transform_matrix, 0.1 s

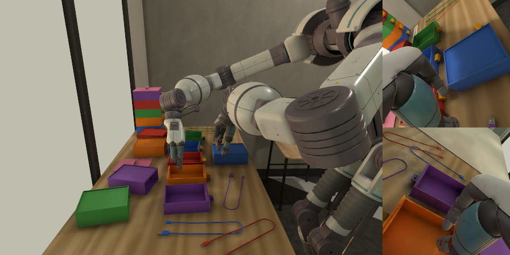R 669 83 83, -1 -1 -100, 0 100 -1, 3, tips 21 41 153, 24 75 155, 9 55 92. L 500 8 105, 15 8 -98, -27 96 4, 25, tips 21 -27 153, 22 -90 155, 9 -55 93. Base. Camera 591 970 509, 3 -95 -31, -100 -2 -3
right matrix: -1.000 -0.004 -0.009 0.669 -0.004 1.000 -0.007 0.083 0.009 -0.007 -1.000 0.083; gripper: 0.003; thumb: 0.021 0.041 0.153; index: 0.024 0.075 0.155; middle: 0.009 0.055 0.092
left matrix: -0.952 -0.267 0.150 0.500 -0.257 0.963 0.085 0.008 -0.167 0.042 -0.985 0.105; gripper: 0.025; thumb: 0.021 -0.027 0.153; index: 0.022 -0.090 0.155; middle: 0.009 -0.055 0.093
base: 0.000 0.000 0.000

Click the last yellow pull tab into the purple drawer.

right matrix: -1.000 -0.004 -0.010 0.668 -0.004 1.000 -0.007 0.083 0.010 -0.007 -1.000 0.081; gripper: 0.006; thumb: 0.021 0.039 0.153; index: 0.024 0.076 0.155; middle: 0.009 0.055 0.093
left matrix: -0.930 -0.338 0.146 0.477 -0.328 0.941 0.088 -0.045 -0.167 0.034 -0.985 0.101; index: 0.022 -0.090 0.154; middle: 0.009 -0.054 0.092
